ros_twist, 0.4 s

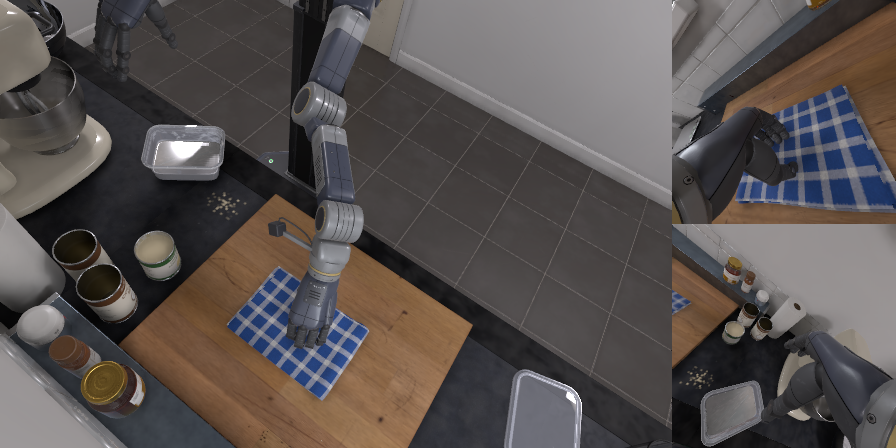R 545 67 1253, 0 0 -100, 100 0 0, 96, tips 15 -12 123, 21 106 124, 4 106 125, -13 107 122, -28 104 102. L 663 516 946, 1 1 -100, -95 -31 -1, 38, tips 15 -19 124, 21 -72 125, 4 -73 125, -12 -74 122, -28 -76 110. Camera 918 659 1754, -50 -23 -83, -57 81 12

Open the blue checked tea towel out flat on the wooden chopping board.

right_twist: {linear: {x: -0.002, y: -0.003, z: 0.001}, angular: {x: 0.00, y: 0.00, z: 0.00}}
right_gripper: {position: 0.096}
right_thumb: {thumb_x: 0.000, thumb_y: 0.000, thumb_z: 0.000}
right_index: {index_x: 0.000, index_y: 0.000, index_z: 0.000}
right_middle: {middle_x: 0.000, middle_y: 0.000, middle_z: 0.000}
right_ring: {ring_x: 0.000, ring_y: 0.000, ring_z: 0.000}
right_little: {little_x: 0.000, little_y: 0.000, little_z: 0.000}
left_twist: {linear: {x: -0.004, y: -0.004, z: -0.027}, angular: {x: -0.02, y: 0.00, z: -0.01}}
left_gripper: {position: 0.039}
left_thumb: {thumb_x: 0.002, thumb_y: -0.002, thumb_z: 0.002}
left_index: {index_x: 0.000, index_y: 0.000, index_z: 0.000}
left_middle: {middle_x: 0.000, middle_y: 0.000, middle_z: 0.000}
left_ring: {ring_x: 0.000, ring_y: 0.000, ring_z: 0.000}
left_little: {little_x: 0.000, little_y: 0.000, little_z: 0.000}
